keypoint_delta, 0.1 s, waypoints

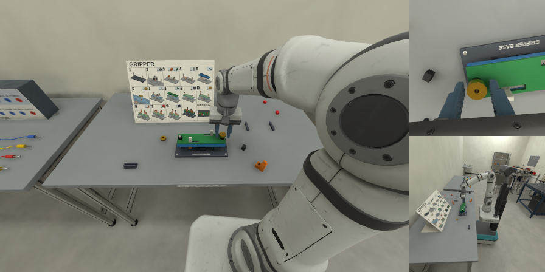R 75 429 413, 0 100 -1, -100 0 6, 35. Base. Camera 524, 0 73 68, 100 0 0

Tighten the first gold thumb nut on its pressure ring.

R500500499480500501520500499 B499500500
